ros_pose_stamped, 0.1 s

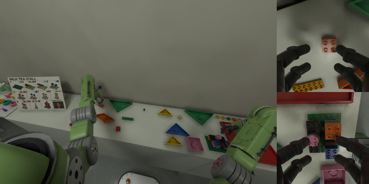R 431 -489 115, 0 0 -100, -100 -2 0, 43, tips 18 -29 146, 18 30 147, -18 29 146, -18 -29 146. L 582 476 58, 0 0 -100, -30 -95 0, 42, tips 19 29 146, 18 -29 146, -18 -30 146, -18 29 146. Base. Camera 115 15 720, 71 13 -70, 18 -98 0
right_pose: {position: {x: 0.4307, y: -0.4891, z: 0.1150}, orientation: {x: -0.713, y: 0.701, z: 0.000, w: 0.003}}
right_gripper: {position: 0.0427}
right_thumb: {thumb_x: 0.0184, thumb_y: -0.0291, thumb_z: 0.1463}
right_index: {index_x: 0.0184, index_y: 0.0296, index_z: 0.1467}
right_middle: {middle_x: -0.0184, middle_y: 0.0292, middle_z: 0.1464}
right_ring: {ring_x: -0.0184, ring_y: -0.0293, ring_z: 0.1464}
left_pose: {position: {x: 0.5817, y: 0.4763, z: 0.0583}, orientation: {x: -0.989, y: 0.150, z: 0.001, w: 0.002}}
left_gripper: {position: 0.0424}
left_thumb: {thumb_x: 0.0188, thumb_y: 0.0289, thumb_z: 0.1465}
left_index: {index_x: 0.0184, index_y: -0.0294, index_z: 0.1463}
left_middle: {middle_x: -0.0184, middle_y: -0.0295, middle_z: 0.1462}
left_ring: {ring_x: -0.0184, ring_y: 0.0289, ring_z: 0.1462}
base: {forward: 0.0000, left: 0.0000, turn_left: 0.000}

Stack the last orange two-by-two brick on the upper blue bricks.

right_pose: {position: {x: 0.4308, y: -0.4891, z: 0.1151}, orientation: {x: -0.713, y: 0.701, z: 0.000, w: 0.004}}
right_gripper: {position: 0.0425}
right_thumb: {thumb_x: 0.0184, thumb_y: -0.0297, thumb_z: 0.1466}
right_index: {index_x: 0.0184, index_y: 0.0301, index_z: 0.1467}
right_middle: {middle_x: -0.0184, middle_y: 0.0289, middle_z: 0.1464}
right_ring: {ring_x: -0.0184, ring_y: -0.0295, ring_z: 0.1464}
left_pose: {position: {x: 0.5805, y: 0.4751, z: 0.0564}, orientation: {x: -0.989, y: 0.146, z: 0.001, w: 0.000}}
left_gripper: {position: 0.0422}
left_thumb: {thumb_x: 0.0189, thumb_y: 0.0289, thumb_z: 0.1465}
left_index: {index_x: 0.0184, index_y: -0.0298, index_z: 0.1465}
left_middle: {middle_x: -0.0184, middle_y: -0.0292, middle_z: 0.1462}
left_ring: {ring_x: -0.0184, ring_y: 0.0283, ring_z: 0.1459}
base: {forward: 0.0000, left: 0.0001, turn_left: 0.000}
